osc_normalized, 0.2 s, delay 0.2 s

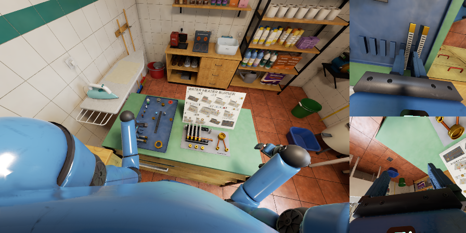R 389 -410 1107, 37 -23 -90, 53 85 1, 94. L 404 367 947, 0 0 -100, -100 -4 0, 20. Base. Camera 100 17 1718, 55 13 -82, 23 -97 0

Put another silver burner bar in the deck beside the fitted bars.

[0.000, 0.000, 0.000, 0.000, 0.000, 0.000, -1.00, 0.003, -0.006, -0.033, 0.000, 0.000, 0.000, 0.58, 0.000, 0.000, 0.000]
